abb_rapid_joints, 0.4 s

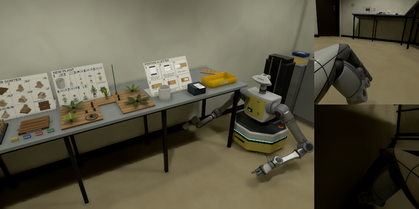R joints 20 30 -16 80 -9 -57 -7, 695 -498 73, 13 -72 -68, 96 27 -9, 24, tips 14 22 134, 17 78 136, 7 47 80, -11 43 71. L joints -18 43 -10 103 -29 -8 114, 531 418 115, 61 -47 -64, -78 -50 -38, 0, tips 23 -48 87, 19 -52 135, 7 -47 80, -11 -43 71. Torso joints 25. Base. Camera 1794 1253 1530, -36 -80 -47, -90 44 -5
T_ROB_R: MoveAbsJ [19.7,29.6,-16.2,80.0,-9.2,-57.2,-7.0], vmax, fine, tool0;
T_ROB_R: g_MoveTo 23.7;
T_ROB_R: Set_thumb [13.9,22.5,134.3];
T_ROB_R: Set_index [16.6,78.1,135.6];
T_ROB_R: Set_middle [6.7,46.7,80.5];
T_ROB_R: Set_ring [-10.8,43.3,71.5];
T_ROB_L: MoveAbsJ [-17.6,43.2,-10.4,103.2,-29.4,-7.6,114.0], vmax, fine, tool0;
T_ROB_L: g_MoveTo 0.0;
T_ROB_L: Set_thumb [22.5,-47.7,86.6];
T_ROB_L: Set_index [18.5,-51.9,134.5];
T_ROB_L: Set_middle [6.5,-46.8,80.1];
T_ROB_L: Set_ring [-10.8,-43.2,71.0];
Set_torso [25.4];
Set_base [0.0,0.0,0.0];

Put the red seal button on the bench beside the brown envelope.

T_ROB_R: MoveAbsJ [27.1,25.4,-14.8,53.0,-31.4,-44.5,13.0], vmax, fine, tool0;
T_ROB_R: g_MoveTo 24.1;
T_ROB_R: Set_thumb [13.7,21.8,133.9];
T_ROB_R: Set_index [16.3,78.1,135.5];
T_ROB_R: Set_ring [-10.0,43.3,71.6];
T_ROB_L: MoveAbsJ [-17.6,43.1,-10.3,103.2,-29.5,-7.5,114.0], vmax, fine, tool0;
T_ROB_L: Set_thumb [23.0,-48.0,87.3];
T_ROB_L: Set_index [18.2,-51.6,134.1];
T_ROB_L: Set_middle [6.3,-46.3,80.9];
T_ROB_L: Set_ring [-10.8,-43.2,70.9];
Set_base [-0.1,0.0,0.0];
